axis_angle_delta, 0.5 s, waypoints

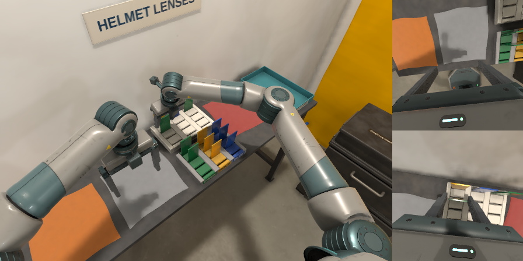R 805 -203 91, 34 0 -94, 0 -100 0, 65. L 577 42 188, 0 0 -100, 0 -100 0, 128. Base. Camera 195 137 829, 50 -42 -76, -64 -77 1

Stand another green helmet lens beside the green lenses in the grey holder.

right position: 0.0 0.0 -0.7; rotation: 0.42 -0.89 0.17 0.2
left position: 0.0 0.0 0.0
base: 0.0 0.0 0.0
